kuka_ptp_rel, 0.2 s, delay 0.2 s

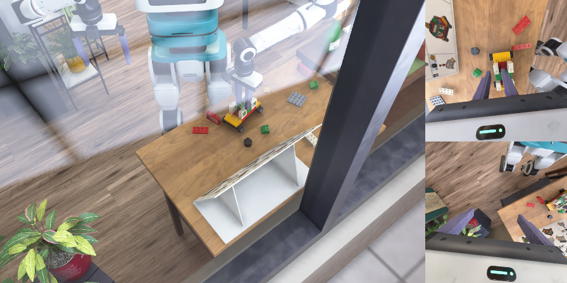R joints 98 51 -66 113 -72 115 -112, 377 -228 372, 0 0 -100, 0 100 0, 128. L joints 92 56 -108 124 -99 76 28, 366 224 126, 0 0 -100, -65 -76 0, 30. Torso joints 396. Base. Camera 1340 157 1215, -59 -4 -81, 0 100 -5

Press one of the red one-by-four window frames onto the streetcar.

R: PTP_REL {A1 -0.10, A2 0.22, A3 0.05, A4 0.09, A5 -0.02, A6 -0.08, A7 -0.14}
L: PTP_REL {A1 0.04, A2 -0.23, A3 0.03, A4 0.01, A5 0.02, A6 0.12, A7 0.24}
SET_base({forward 0.0, left 0.1, turn_left 2.20})
